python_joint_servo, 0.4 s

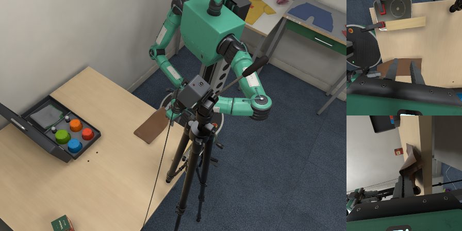R joints 18 11 -88 100 -67 -68 -1, 416 131 47, 94 34 -8, -8 -2 -100, 3. L joints 103 62 -110 114 -87 80 -35, 517 325 225, -1 -1 -100, 100 7 -1, 30. Torso joints 623. Base. Camera 1101 901 1418, -41 -42 -81, -81 58 11
right.servo_j([0.320, 0.199, -1.528, 1.748, -1.162, -1.178, -0.019])
right.gripper.move(0.003)
left.servo_j([1.796, 1.081, -1.923, 1.990, -1.526, 1.389, -0.611])
left.gripper.move(0.030)
torso.move(0.623)
base.move(0.000, 0.000, 0.000)

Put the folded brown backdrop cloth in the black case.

right.servo_j([0.383, 0.222, -1.495, 1.862, -1.074, -1.137, -0.120])
right.gripper.move(0.000)
